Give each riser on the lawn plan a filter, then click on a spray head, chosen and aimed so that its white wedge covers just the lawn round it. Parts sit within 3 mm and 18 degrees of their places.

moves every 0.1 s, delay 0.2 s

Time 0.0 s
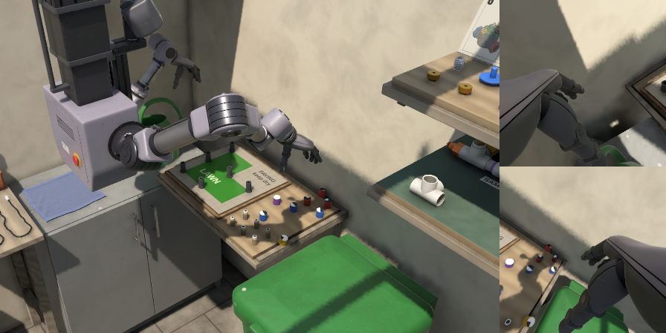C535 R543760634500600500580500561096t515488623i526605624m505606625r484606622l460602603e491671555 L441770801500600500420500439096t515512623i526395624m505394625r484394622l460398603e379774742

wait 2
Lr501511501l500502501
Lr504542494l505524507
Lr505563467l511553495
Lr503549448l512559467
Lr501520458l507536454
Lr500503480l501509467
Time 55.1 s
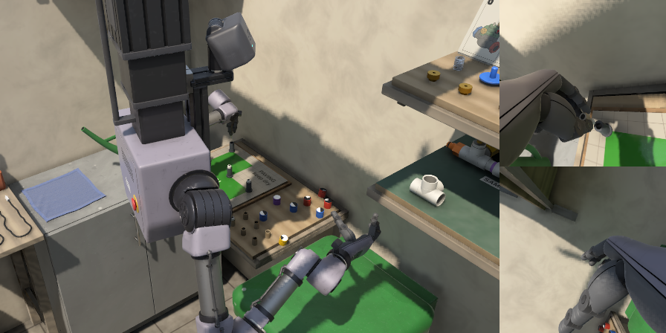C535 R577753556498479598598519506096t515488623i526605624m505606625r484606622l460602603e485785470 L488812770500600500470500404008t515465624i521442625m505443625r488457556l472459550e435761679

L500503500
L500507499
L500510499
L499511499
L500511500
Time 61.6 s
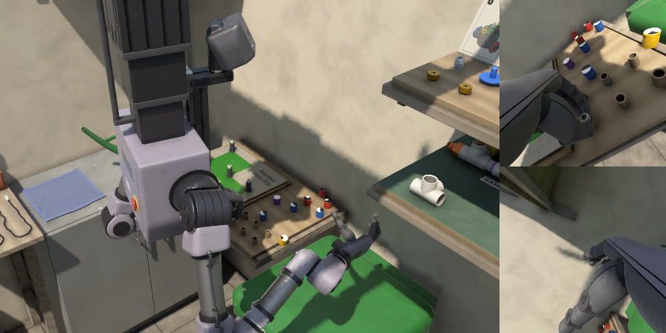C535 R577753556498479598598519506096t515488623i526605624m505606625r484606622l460602603e485785470 L490832652500600500421500438021t515471624i522437625m505435625r489460566l473462559e403786594

Lt500498500i500502500m500503500
Lt500496500i500503500m500504500
Lt500496500m500505500
Lt500496500i500504500m500505500
Lt500501500i500499500m500505500
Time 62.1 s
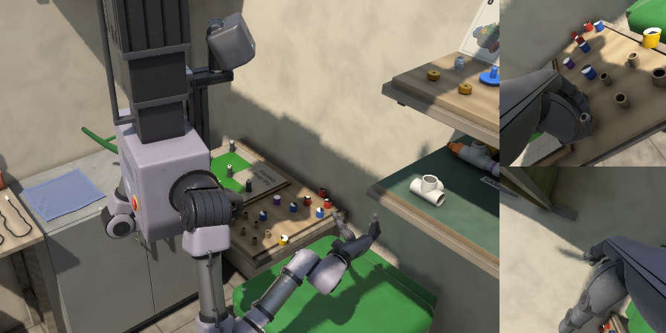C535 R577753556498479598598519506096t515488623i526605624m505606625r484606622l460602603e485785470 L490832652500600500421500438014t515468624i522439625m505440625r489460566l473462559e402786594

Lt500499500i500499500m500501500
Lt500495499i500502500m500501499
Lt501491498i500504499m500502498r500500497l500500498
Lt500495499i500502500m500501499
Lt500494498i500503499m500503499r500500497l500500497
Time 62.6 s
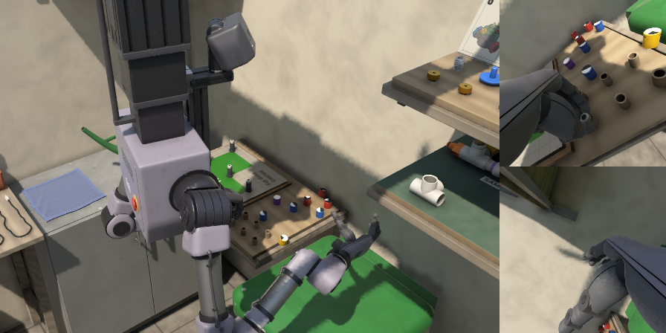C535 R577753556498479598598519506096t515488623i526605624m505606625r484606622l460602603e485785470 L490832652500600500421500438011t515466624i522440625m505442625r489460566l473462559e402786594

Lt500493498i500504499m500504499r500500497
Lt501493498l500500498
L500499500r500500497l500500498
L500490500m500504498r500499497l500500498
L500479501l500499498
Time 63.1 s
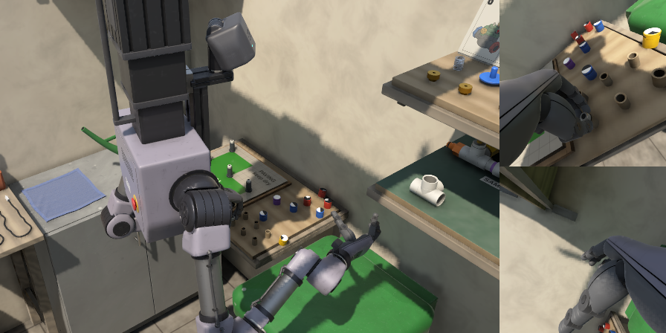C535 R577753556498479598598519506096t515488623i526605624m505606625r484606622l460602603e485785470 L490832652500600500421500438009t515465624i522440625m505443625r489460561l473462555e403786594

L498468509500498500500r500499498l500499498
L495464520500494500500
L491468534500486500500
L488477545500479500500m500503499r500499499l500499499
L486485551500474501500
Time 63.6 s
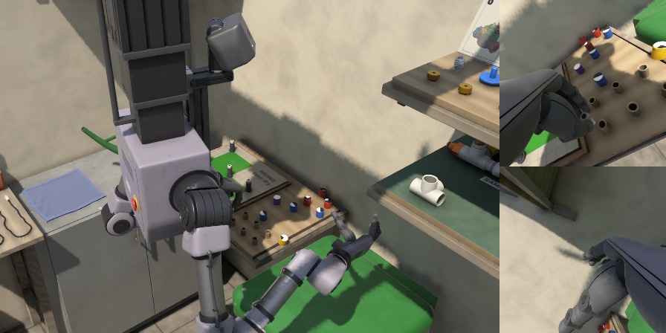C535 R577753556498479598598519506096t515488623i526605624m505606625r484606622l460602603e485785470 L489820656500600500424500435009t515465624i522440625m505443625r488459557l473462553e401787601

L485489553500473501500t500492498i500504499r500499499l500499499
L486492553500473500500t500491497i500505498m500504498l500499499
L485493555501473500500t501490497i500506498m500505498
L485495555501473500500
L486497554501473500500
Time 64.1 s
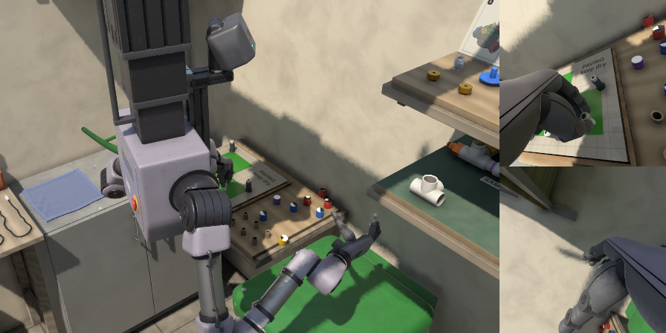C535 R577753556498479598598519506096t515488623i526605624m505606625r484606622l460602603e485785469 L482812681500600499458499409008t515465624i522441625m505443625r488457556l472460551e393777639

L485498554501472500500
L485498554500473500500
L485498553500474500500
L485499554501473500500
L485501554501473501500
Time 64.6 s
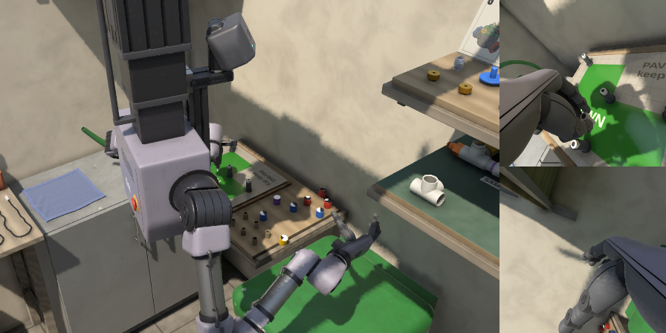C535 R577753556498479598598519506096t515488623i526605624m505606625r484606622l460602603e485785470 L475810710500600500506499400008t515465624i522441625m505443625r488457556l472460551e395759667

L485502553500474501500
L486503551500476500500
L487504547501480500500
L490505538501487501500
L493506527
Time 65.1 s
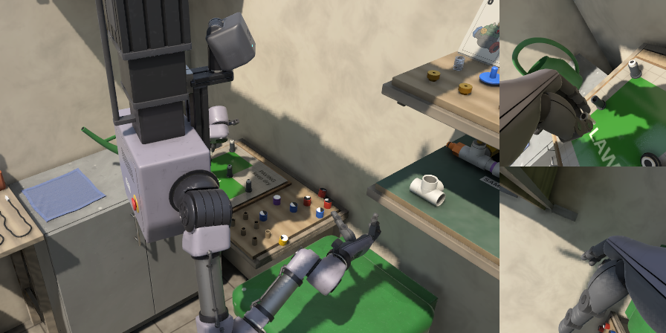C535 R577753556498479598598519506096t515488623i526605624m505606625r484606622l460602603e485785470 L466810741501600499555499416008t515465624i522441625m505443625r488457556l472460551e412761674

L496505515501499501500
L499503505501500500500
hold
hold
L500504500
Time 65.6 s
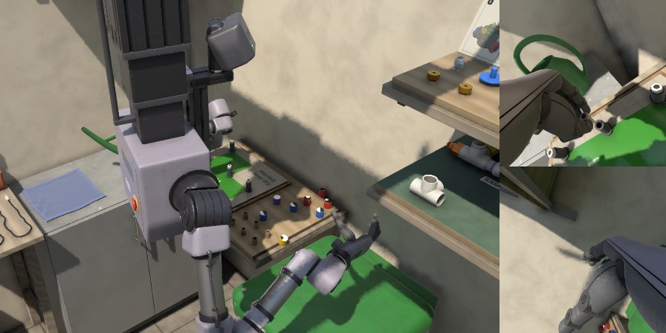C535 R577753556498479598598519506096t515488623i526605624m505606625r484606622l460602603e485785470 L464812751500600500561500421008t515465624i522441625m505443625r488457556l472460551e418763675

L500508501
L500510500
L501510500
L500513500
L500515500
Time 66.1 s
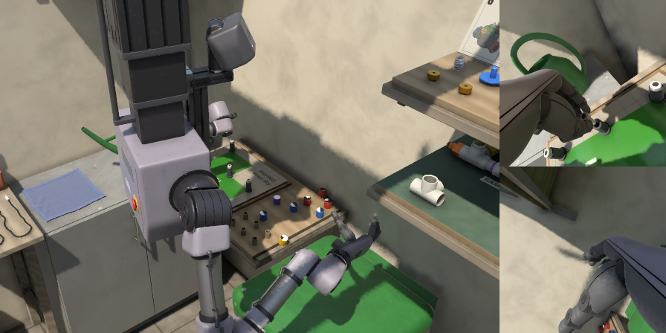C535 R577753556498479598598519506096t515488623i526605624m505606625r484606622l460602603e485785470 L464815751500600500561500421008t515465624i522441625m505443625r488457556l472460551e419765673

L500515499
L501513499
L501509500
L500506500t500493498i500504499m500504498
Lt500498500i500501500m500501500
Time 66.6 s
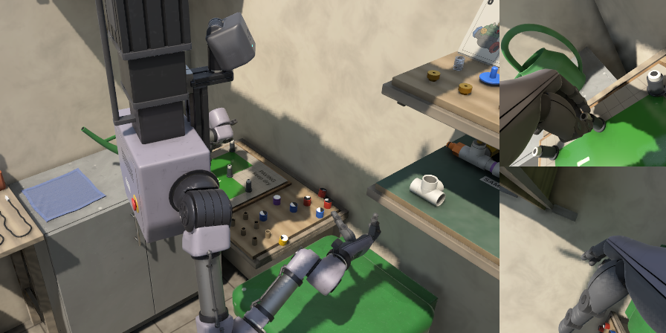C535 R577753556498479598598519506096t515488623i526605624m505606625r484606622l460602603e485785470 L464822751500600500561500421008t515465624i522441625m505443625r488457556l472460551e423768671

Lt500501500i500499500m500499501
Lm500498501
Li500499500
Lt500500499i500498500m500497501
Lt500502500i500497500m500494501
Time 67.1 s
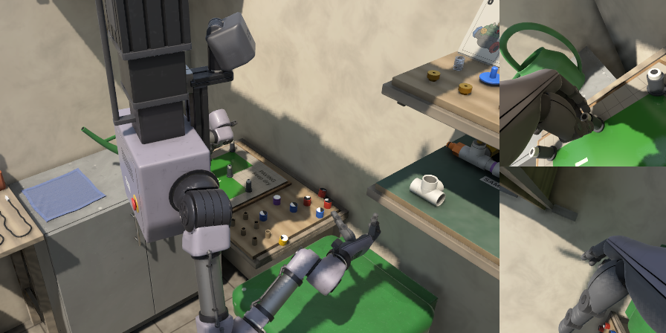C535 R577753556498479598598519506096t515488623i526605624m505606625r484606622l460602603e485785470 L464823752500600500561501421011t515467624i522440625m505444624r488457556l472460551e423768671

Lt500503500m500493502
Lt500502500i500499500m500493502
Lm500493503
Lt500499500m500493503
Lm500493503
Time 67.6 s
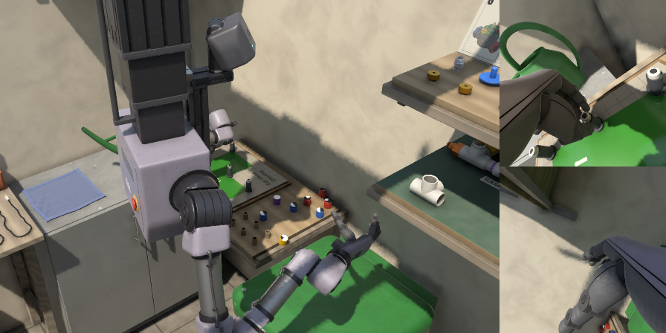C535 R577753556498479598598519506096t515488623i526605624m505606625r484606622l460602603e485785470 L464823751500600500561500421016t515470624i522437625m505442624r488457556l472460551e423769671

Lm500493503
Lm500492503
hold
hold
Lm500493504
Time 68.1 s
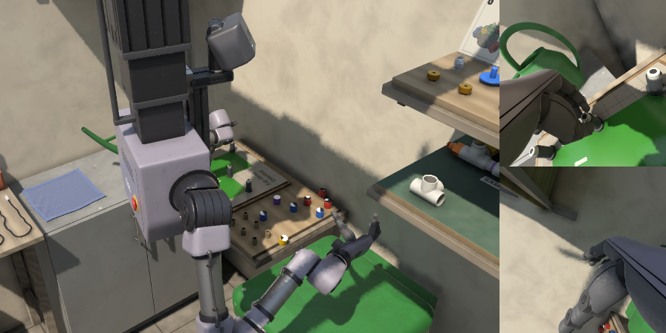C535 R577753556498479598598519506096t515488623i526605624m505606625r484606622l460602603e485785470 L464823751500600500561500421016t515469624i522437625m505439624r488457556l472460551e423768671

L500500499t500501500i500499500m500492504
L502492498t500505500i500495500m500485503r500502504l500502504
L506485494499501500500t500509500i501491500m500482501r500503506l500501504
L519484485500506500500t500510500i501491500m500493498r500502507l500501505
L534490474500512500500m500500498r500500506l500501505
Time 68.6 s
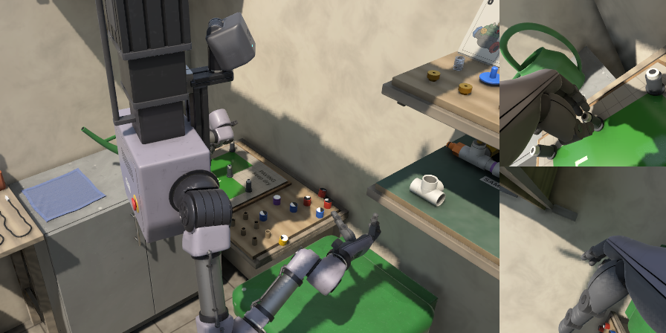C535 R577753556498479598598519506096t515488623i526605624m505606625r484606622l460602603e485785470 L465822751500600500561500421022t515470624i522435625m505431627r488458557l472460552e422768671

L542497466500520500500m500503499
L542498466499527500500r500500502
L539499468499529500500m500501500l500500501
L540499468500530500500m500501500
L541500468500530499500
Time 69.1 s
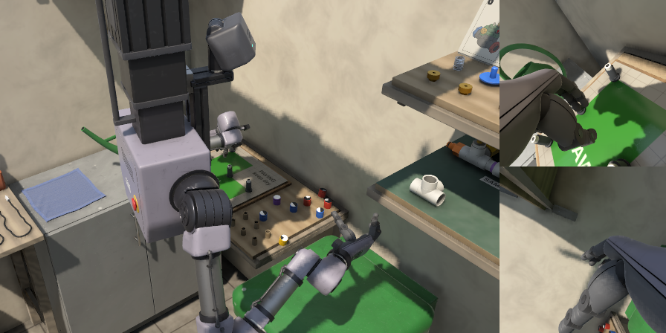C535 R577753556498479598598519506096t515488623i526605624m505606625r484606622l460602603e485785470 L483817736500600500532500405039t515480624i523426625m505425625r489460566l473462559e423775664

L541499468500530499500
L540499468500530500500
L540500468499529500500
L541501468499530500500
L539501469500530499500
